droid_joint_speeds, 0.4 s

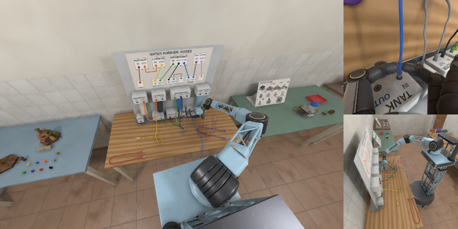R joints 69 98 65 77 -54 52 -94, 740 -262 865, 18 54 -82, 6 83 56, 6, tips 0 -18 157, 30 124 158, 0 12 160, -30 126 156. Torso joints 741. Base. Head -16 50. Camera 15 182 1888, 62 -18 -77, -28 -96 0

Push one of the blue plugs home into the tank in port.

[-0.06, 0.03, 0.00, -0.09, 0.01, 0.00, -0.01, 1.00, 0.000, 0.000, 0.000, 0.000, 0.000, 0.000, 0.000, 0.000, 0.000, 0.000, 0.000, 0.000, 0.000, 0.000, 0.000, 0.000, 0.00, 0.00]
